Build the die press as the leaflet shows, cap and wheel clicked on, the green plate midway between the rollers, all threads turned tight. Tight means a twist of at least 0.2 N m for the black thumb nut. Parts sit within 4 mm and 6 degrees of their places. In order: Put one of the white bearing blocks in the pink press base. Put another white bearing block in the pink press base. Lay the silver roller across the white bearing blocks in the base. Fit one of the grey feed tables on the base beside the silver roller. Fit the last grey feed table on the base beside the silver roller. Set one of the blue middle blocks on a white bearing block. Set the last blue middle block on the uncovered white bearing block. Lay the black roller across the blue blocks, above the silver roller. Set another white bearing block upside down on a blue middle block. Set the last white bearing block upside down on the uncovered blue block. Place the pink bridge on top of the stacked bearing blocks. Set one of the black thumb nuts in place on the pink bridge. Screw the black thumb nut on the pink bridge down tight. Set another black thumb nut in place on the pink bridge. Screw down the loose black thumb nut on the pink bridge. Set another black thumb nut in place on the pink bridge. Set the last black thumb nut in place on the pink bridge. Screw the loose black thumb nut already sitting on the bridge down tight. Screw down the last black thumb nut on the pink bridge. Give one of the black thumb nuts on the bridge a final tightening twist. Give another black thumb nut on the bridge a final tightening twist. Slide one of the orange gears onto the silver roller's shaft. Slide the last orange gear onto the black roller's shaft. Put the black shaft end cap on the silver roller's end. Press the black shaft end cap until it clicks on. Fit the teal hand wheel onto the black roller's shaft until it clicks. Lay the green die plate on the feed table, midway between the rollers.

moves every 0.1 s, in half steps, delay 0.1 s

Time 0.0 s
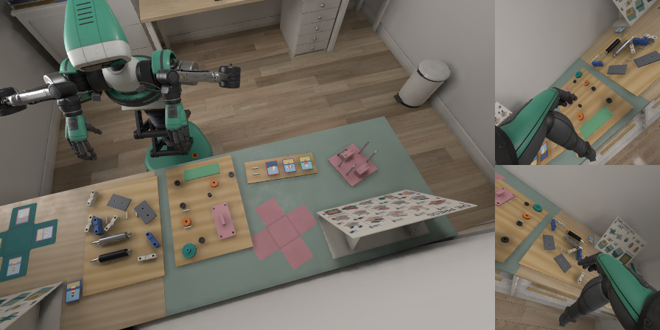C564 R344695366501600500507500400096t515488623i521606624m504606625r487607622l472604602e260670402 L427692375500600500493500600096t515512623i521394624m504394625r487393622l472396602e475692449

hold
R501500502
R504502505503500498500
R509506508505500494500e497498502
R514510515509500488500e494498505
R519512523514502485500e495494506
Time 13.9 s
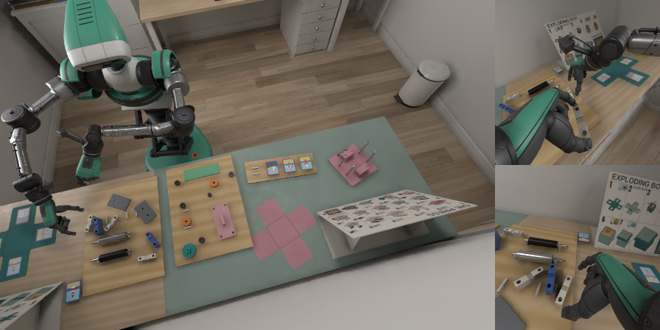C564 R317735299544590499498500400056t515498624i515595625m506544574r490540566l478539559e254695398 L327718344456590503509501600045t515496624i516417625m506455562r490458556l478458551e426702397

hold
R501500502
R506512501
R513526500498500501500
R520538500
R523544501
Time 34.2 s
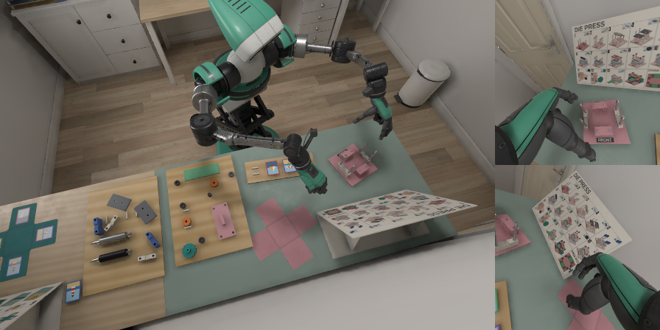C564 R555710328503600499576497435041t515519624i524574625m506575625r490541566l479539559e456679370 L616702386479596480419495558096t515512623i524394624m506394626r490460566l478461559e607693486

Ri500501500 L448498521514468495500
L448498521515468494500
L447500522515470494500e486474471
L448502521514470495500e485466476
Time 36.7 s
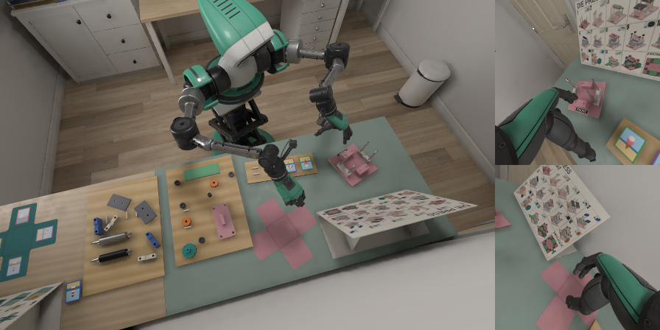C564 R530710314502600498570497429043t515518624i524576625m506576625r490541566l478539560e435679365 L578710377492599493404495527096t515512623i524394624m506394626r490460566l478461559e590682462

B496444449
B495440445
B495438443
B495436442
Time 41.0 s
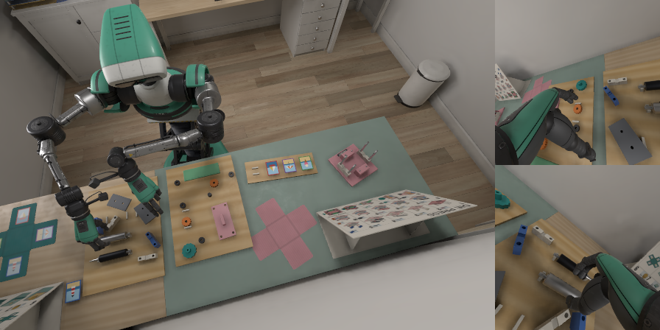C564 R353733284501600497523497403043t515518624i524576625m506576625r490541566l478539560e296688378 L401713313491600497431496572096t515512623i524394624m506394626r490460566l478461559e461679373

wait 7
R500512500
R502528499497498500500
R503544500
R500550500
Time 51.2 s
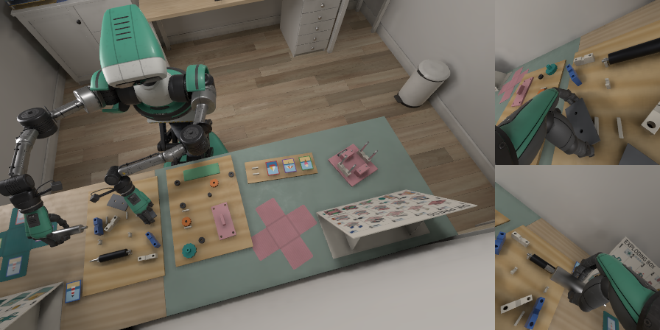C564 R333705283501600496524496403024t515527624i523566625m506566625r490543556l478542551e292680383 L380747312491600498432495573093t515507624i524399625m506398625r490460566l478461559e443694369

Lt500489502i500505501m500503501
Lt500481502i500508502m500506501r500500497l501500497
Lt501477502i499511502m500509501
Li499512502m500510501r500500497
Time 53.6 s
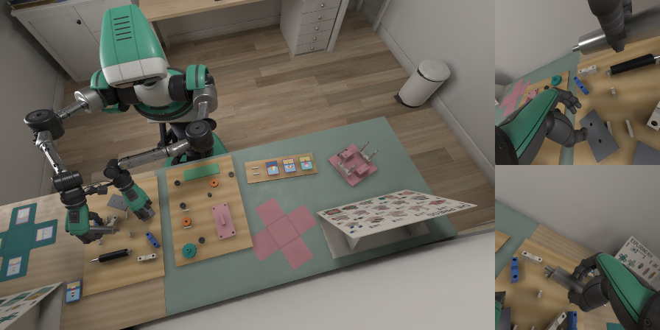C564 R361708286499600496499496400024t515527624i524566625m506566625r490543556l478542551e306674376 L384734312490600499440495580038t515476624i524420625m506426625r490460566l479461560e450688370

Lt500496500i500505500m500505500
Lt500505500i500503500m500497500
Lt500512500i500496500m500490500
Lt500518500i500489500m500484500
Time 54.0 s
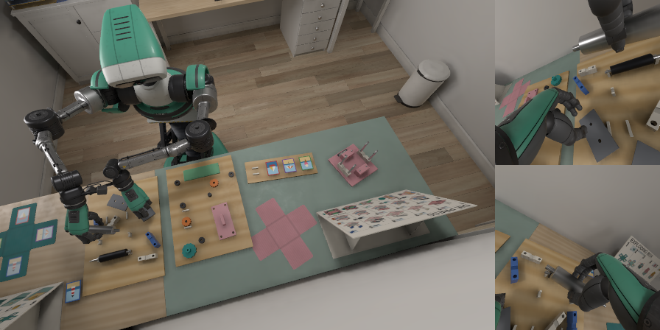C564 R361708286499600496499496400024t516527624i523566625m506566625r490543556l478542551e306674376 L383734312491600499440495580029t515473625i524427625m506431625r490460566l479461560e450688370

Lt500519500i500484500m500483500
Lt500519500i500482500m500483500
Lt500518500i500482500m500482500
Lt500517498i500487500m500483500
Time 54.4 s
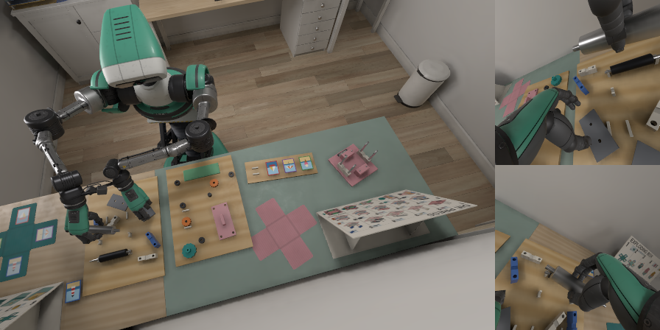C564 R361708286499600496499496400024t516527624i523566625m506566625r490543556l478542551e306674376 L383734312491600499440495580070t515495625i524410626m506411625r490460566l479461560e450688370

Li500492499
Li500496499
Li500497499
hold
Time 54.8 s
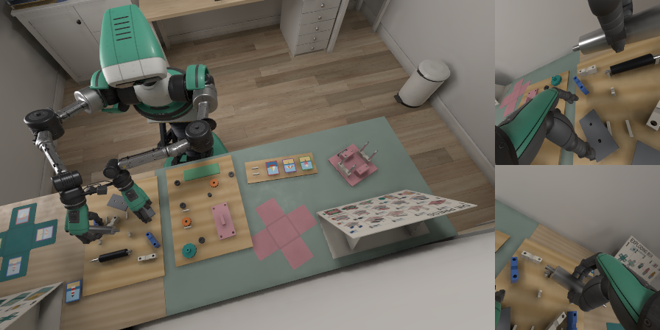C564 R361708286499600496499496400024t516527624i523566625m506566625r490543556l478542551e306674376 L383734312491600499440495580096t515512623i524396625m506394625r490460566l479461560e450688370

hold
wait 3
L501492502
L501482502
L502462503
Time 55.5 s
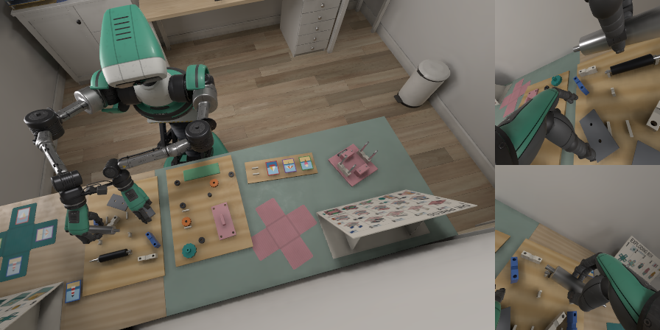C564 R361708286499600496499496400024t516527624i523566625m506566625r490543556l478542551e306674376 L384733312491600499440495580096t515512623i524394624m506394625r490460566l479461560e450688370

L502442503
L501424502
L498418501
L500432503e492466509
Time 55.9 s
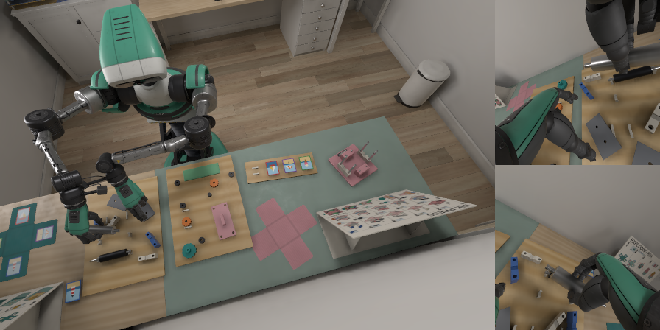C564 R361708286499600496499496400024t516527624i523566625m506566625r490543556l478542551e306674376 L384720312491600499440495580096t515512623i524394624m506394625r490460566l479461560e449683370

L500452503
L500474500
L498490501
L500498503
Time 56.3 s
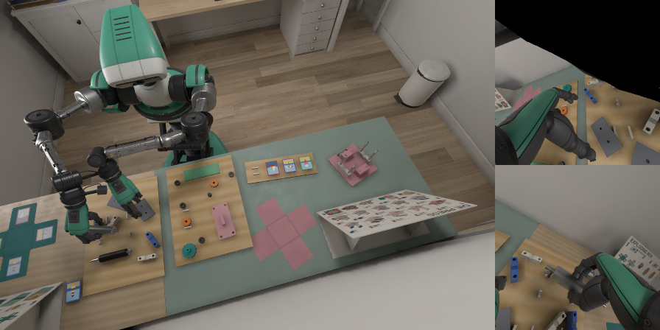C564 R361708286499600496499496400024t516527624i523566625m506566625r490543556l478542551e306675376 L384711312491600499440495580096t515512623i524394624m506394625r490460566l479461560e447678372

hold
L501498502
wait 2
L501502502500506500500t500493502i500502501m500501500
L501506502497512500500t500488502i500507501m500507500
Rt502527491 L501510502496522498500t500484501i500511501m500512500
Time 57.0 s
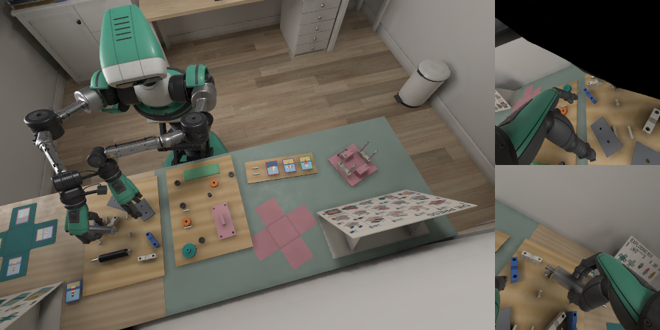C564 R361708286499600496499496400024t516527624i523566625m506566625r490543556l478542551e306675376 L383711312491600499441495580096t515512623i524394624m506394625r490460566l479461560e448678372

L503514500496530498500i500512500m500512500
L503516500494534499500t500498500i500510500m500511500
L504518499494536499500t500498500i500504500m500505500
L506518501494536499500t500497500i500499500m500499500
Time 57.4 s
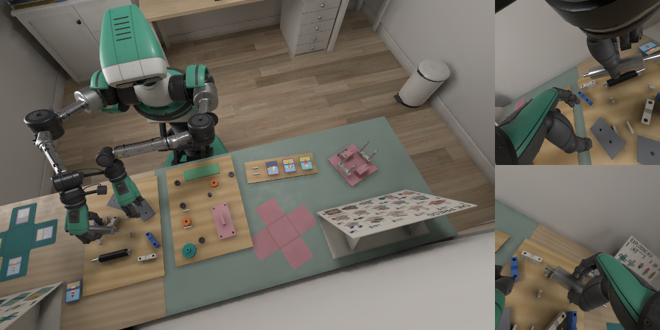C564 R361708286499600496499496400024t516527624i523566625m506566625r490543556l478542551e306675376 L384715311491600497459499591073t515496625i524409625m506408625r490460566l479461560e454680372

L504518502494538499500t500491500i500501500m499500500r500499499l500500499e541512505
L503518500493538498500t500499500m500502500r500499500l501500500e540510507
L503518500493536498500t500496500i500503500m500504500l500500499e538514507
L503518500494536499500t500504500i500501500m500502500r500500501l500501500e538518507
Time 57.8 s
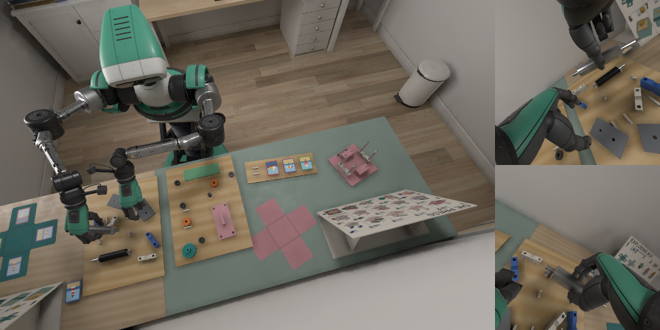C564 R361708286499600496499496400024t516527624i523566625m506566625r490543556l478542551e306674376 L385719311492600496486503599066t515491625i524411626m506409625r490460565l479461559e462683372

L504520499494538499500
L504520499494538499500
L503518500494536499500
L504518502494536499500l500499500
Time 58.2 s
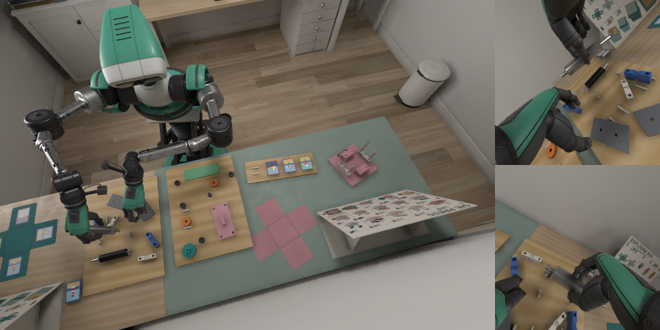C564 R361709286499600496499496400024t516527624i523566625m506566625r490543556l478542551e306674376 L385723310492599494511507599068t515494625i524412626m506411625r490460566l478461559e470688374

L506518501493538500500
L504520499494538499500
Rt501527490m500487494 L503520500493536498500e520514507
L503518500493536498500e519512509
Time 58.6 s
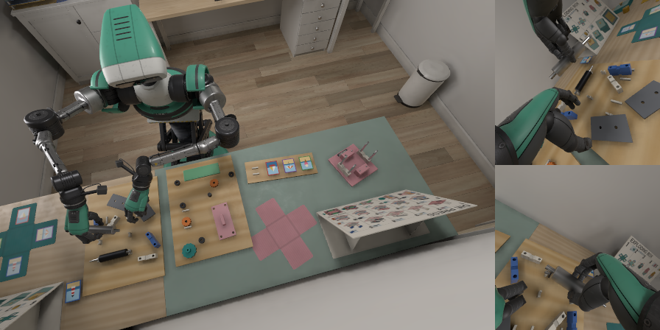C564 R361708286499600496499496400024t516527624i523566625m506566625r490543556l478542551e306674376 L386728310491599492541511590068t515495625i524412626m506411625r490460566l478461559e476693376

L503518500494538499500e519518509
L504516499494536499500
L506520501494532499500
L503512500496524501500
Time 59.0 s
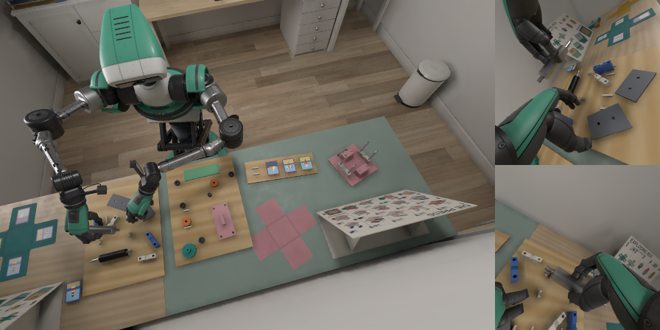C564 R361708286499600496499496400024t515527624i523566625m506566625r490543556l478542551e306674376 L386733310490599490564515575068t515495625i524412626m506411625r490460566l478461559e479696377

L501508502497516500500
hold
L501500502500502500500
hold
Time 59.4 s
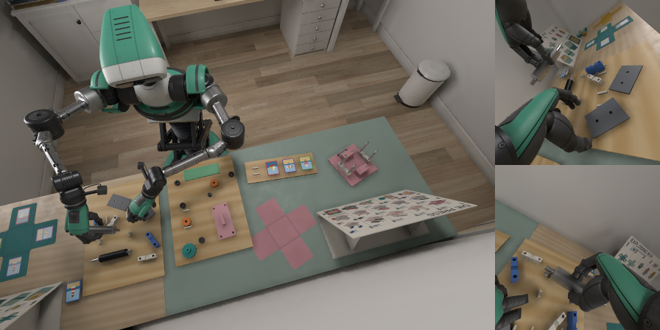C564 R361708286499600496499496400024t515527624i523566625m506566625r490543556l478542551e306674376 L387735309488599489574516566068t515495625i524412626m506411625r490460566l478461559e480698377

hold
hold
L498508501504500495500
L496520501507500492500
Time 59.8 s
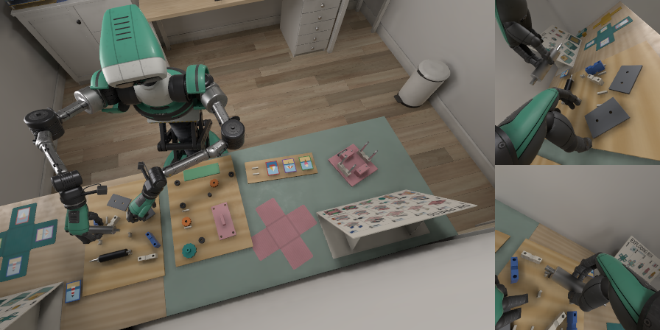C564 R361708286499600496499496400024t515527624i523566625m506566625r490543556l478542551e306674376 L387735309488599489574516566068t515495625i524412626m506411625r490460566l478461559e480698377

L492534499512500489500
L492546496514500485500
L492544496513500488500
L494534499507500492500
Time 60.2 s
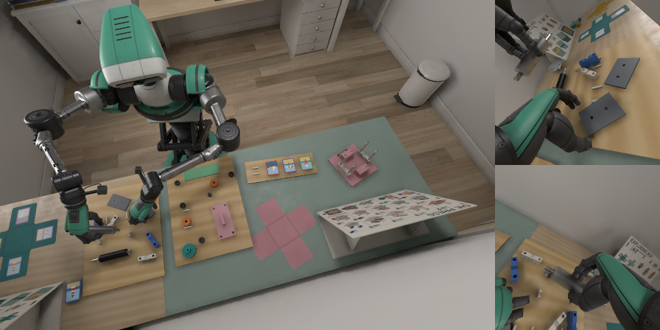C564 R361708286499600496499496400024t515527624i523566625m506566625r490543556l478542551e306674376 L386742309496600497575505566068t515495625i524412626m506411625r490460566l478461559e474699375

L498522501502500496500e493500498
L501510502
L501502502
hold
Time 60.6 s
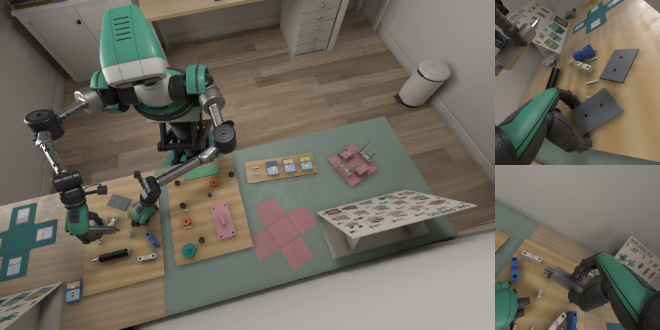C564 R361708286499600496499496400024t515527624i523566625m506566625r490543556l478542551e306675376 L385747309500600501575500566068t515495625i524412626m506412625r490460566l478461559e471700373

hold
L501500502t500499500i500502500m500503500
Rt503527491 L501498502t500493500i500504500m500505500
L501496502t500491500i500504500
Lt500497500i500505500m500505500
Lt500497500i500505500m500505500
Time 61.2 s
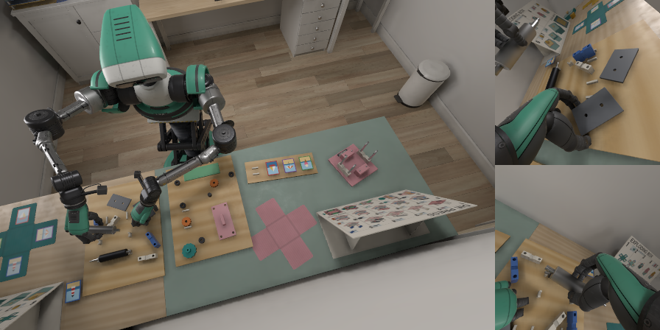C564 R361708286499600496499496400024t515527624i523566625m506566625r490543556l478542551e306675376 L385747309500600501575500566060t515490625i524415625m506415625r490460566l478461559e472700374

L500498503t500494500r500500499
L497498510500504500500t501476496i499511499m500511498r500500497l501500498
L495498521500508500500t503461489i499518497m500517495
L491498534500514500500t503467492i499516498m500516496r500500497l501500497
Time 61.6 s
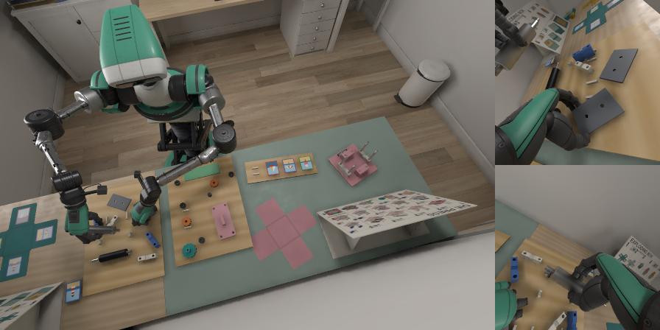C564 R361708286499600496499496400024t515527624i523566625m506566625r490543556l478542551e306675376 L385747309500600501575499566052t515486625i524419625m506419625r490460565l478461559e472700374

L487502547500520500500i499513498m500513498r500500497
L486498552498522501500t499502502i500505500m500505501l501500498
L484498556498524501500t498509505i500502501m500503502r499500497l500500498
L483498557500524500500t498510505i501500501m500500502l500500498e512498506
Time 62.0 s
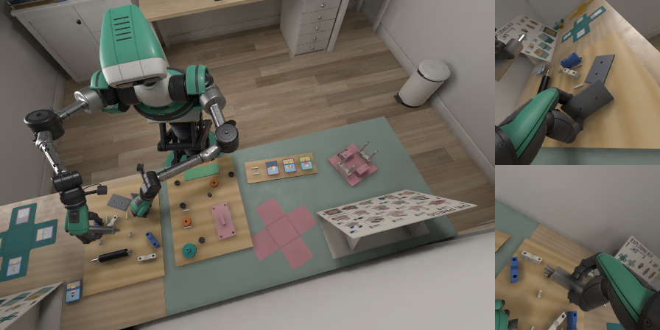C564 R361708286499600496499496400024t515527624i523566625m506566625r490543556l478542551e306675376 L383747316500600500582499557004t518455617i522436623m506436622r491460562l479461556e474701375

L483498557502524499500t499520504i501487501m500486502r500500497l500500498
L483496557500524500500t499516503i501492501m500491502r500500505l500501504
L484498556500522500500t500517502i500489501m500488501
L491498534500514500500t500512501i500492501m500492501
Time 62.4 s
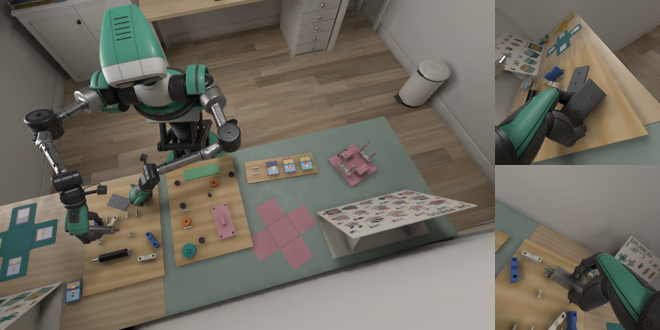C564 R361708286499600496499496400024t515527624i523566625m506566625r490543556l478542551e306674376 L379747330500600500592500539031t515474624i524428625m506428625r490460560l479461555e476702376

Li500493500m500493500r500500502
Lr500500501l500500501
L501498502500500500500r500500501
L500498503
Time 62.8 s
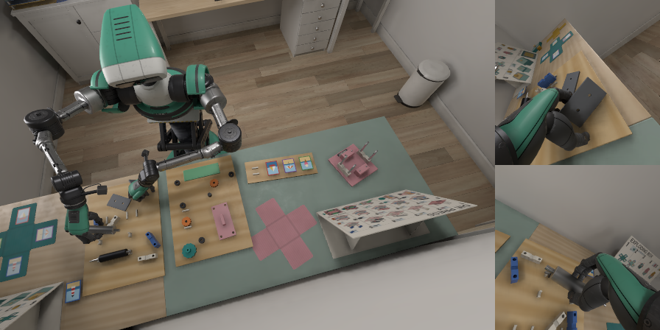C564 R361708286499600496499496400024t515527624i523566625m506566625r490543556l478542551e306674376 L378747334500600500594500534049t515485625i524421625m506420625r490460565l479461559e477702376

Lt500501500
L498498507500502500500
L498498514500506500500
L495500524500508500500
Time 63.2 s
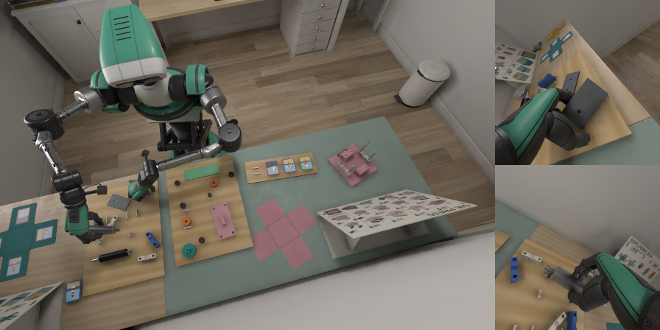C564 R361708286499600496499496400024t515527624i523566625m506566625r490543556l478542551e306674376 L378747334500600500594500533051t515486625i524420625m506420625r490460566l478461559e477702376

L493500528500510500500t500502500i500498500m500498500
L492498526500510500500t500508500i500492500m500492500
L494498522501508502500t500508500i500492500m500492500
L496498515501506502500i500494500
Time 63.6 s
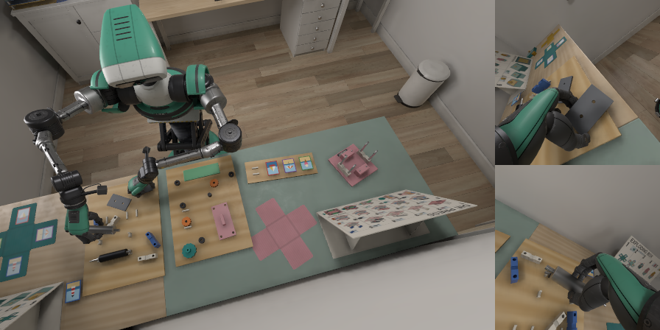C564 R361708286499600496499496400024t515527624i523566625m506566625r490543556l478542551e306674376 L376747340501600500596500526056t515489625i524418625m506417625r490460566l478461559e477703376

L499496508
L499494506
L499492506
L497488510
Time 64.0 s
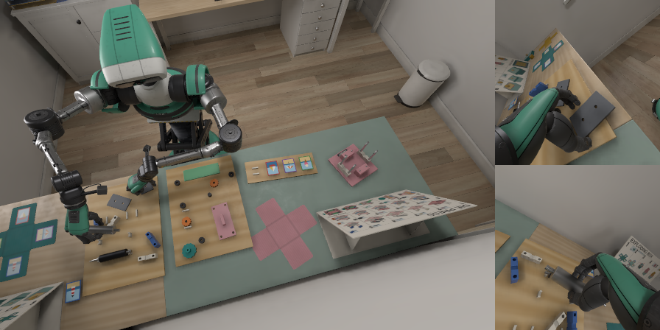C564 R361708286499600496499496400024t515527624i523566625m506566625r490543556l478542551e306674376 L376747342500600500597500524068t515495625i524412625m506412625r490460566l478461559e477703376

L496486518
L493486530
L491488542
L490490550e504486502
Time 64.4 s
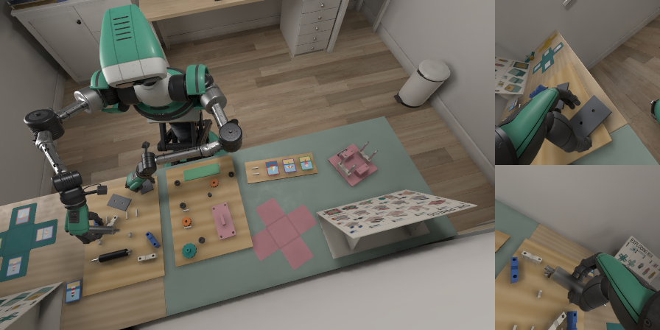C564 R361708286499600496499496400024t515527624i523566625m506566625r490543556l478542551e306674376 L375745345500600500597500524068t515495625i524412625m506412625r490460566l478461559e477702376

L489492553
L489494546
L490496537
L495498526
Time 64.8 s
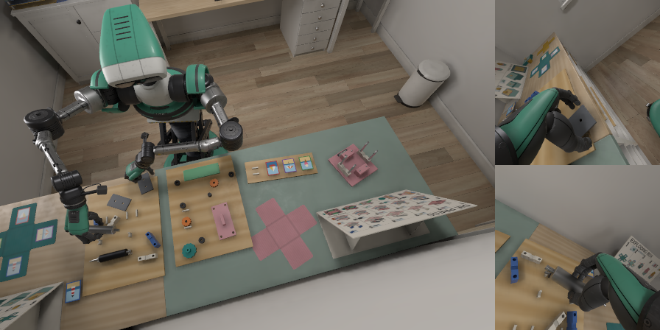C564 R361708286499600496499496400024t515527624i523566625m506566625r490543556l478542551e306674376 L372743355500600500597500524068t515495625i524412625m506412625r490460566l478461559e478700376

L496498515
hold
hold
hold
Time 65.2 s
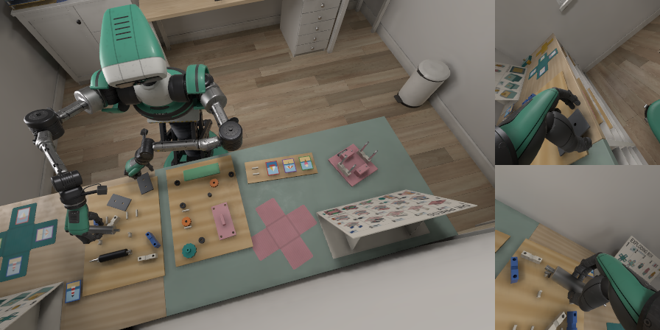C564 R361708286499600496499496400024t515527624i523566625m506566625r490543556l478542551e306674376 L371743359500600500597500524068t515495625i524412625m506412625r490460566l478461559e478700376

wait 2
L500500500500496500500
L498504497500488500500
L493508490498480501500
L490510487497474500500
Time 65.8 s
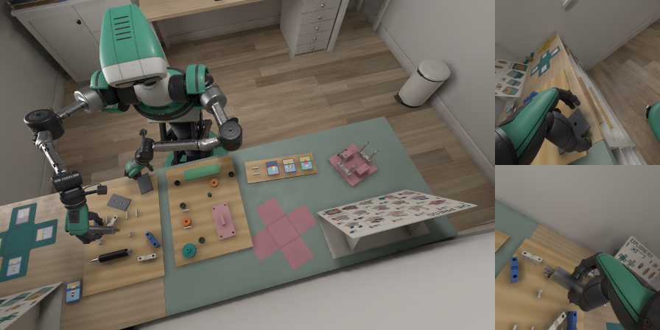C564 R361708286499600496499496400024t515527624i523566625m506566625r490543556l478542551e306674376 L371743358500600500596500528068t515495625i524412625m506412625r490460566l478461559e478699376

L492514489499474498500
L492516493500480500500
L496514498
L500510500500496500500t500498500i500503500m500503500e499498498
